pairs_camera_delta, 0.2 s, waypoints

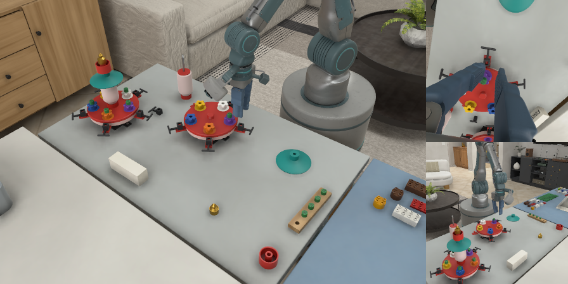R 80 -94 1234, 0 76 65, -49 57 -67, 25. Base. Camera 1640, -3 -74 -67

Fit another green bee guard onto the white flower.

position x=+42 y=+28 z=-33 rotation rx=-0.4 ry=-9.8 rz=-9.0 | base forward=+0 left=+0 turn_left=+0.0
